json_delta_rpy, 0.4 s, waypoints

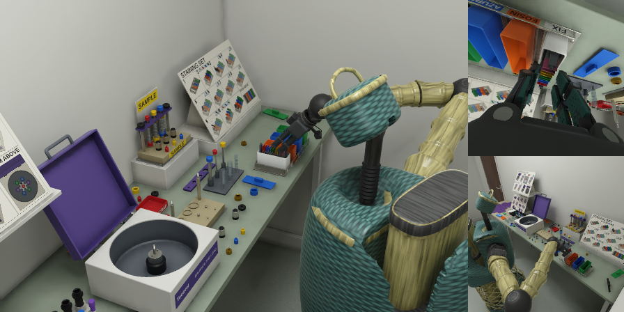R 633 -287 914, 58 23 -78, -39 92 -1, 33. Base. Camera -598 977 1922, 66 -55 -52, -65 -76 -2

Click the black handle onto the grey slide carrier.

{"arm": {"position": {"x": 28.2, "y": -42.0, "z": 46.8}, "rotation": {"roll": -2.7, "pitch": 4.0, "yaw": 3.7}}}
